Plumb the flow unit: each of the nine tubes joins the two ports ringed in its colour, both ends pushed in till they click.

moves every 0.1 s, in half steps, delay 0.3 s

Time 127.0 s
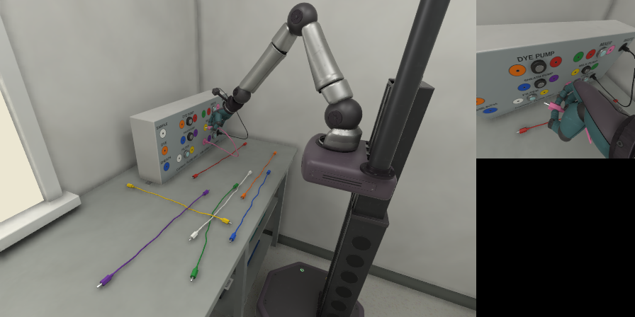C527 R475602523459587473463511592002t518535605i518558607m507546562r490543556l478542551e557487484

R549464652489552504500i502488494
R545480656489554504500m500500501
R544492658489554504500
R540498660491554506500r500500501l501499501
R532508657491554506500
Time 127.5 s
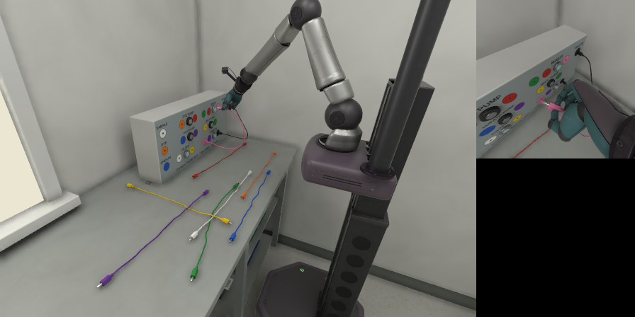C527 R486587552450584482496519598003t518534606i518558607m507546561r490544555l478543550e556485477

R520522647492550507500
R489550614495540506500t502513492i502487492
R464574578496526505500i502487493
R451580538498514503500t502515491i503486492
R454568515t502518489i504483490
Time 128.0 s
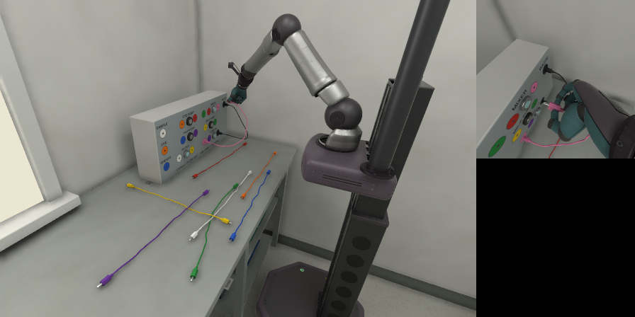C527 R493588586442581496533527590003t518534606i520558607m507546563r490544556l478542551e543499487

R472540501t501515491i503486492
R487518498t501512493i502488494
hold
hold
hold
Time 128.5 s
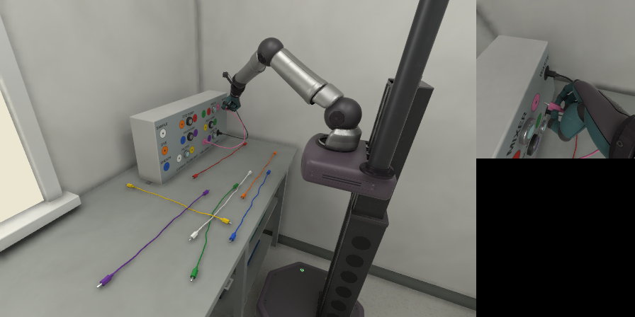C527 R485602597440580502543530585003t519534605i518558607m507546563r490544556l478542551e533515495

hold
hold
R502498497
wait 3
R496496499
R489494502
R482496504
R484498505
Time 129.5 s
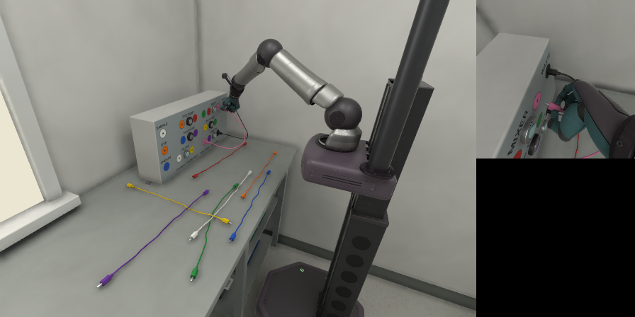C527 R484602596440580502543530585003t518534605i518558607m507546563r490544556l478542551e533516495

R486498505
R489498504
R490496503
R494498501
R494496501
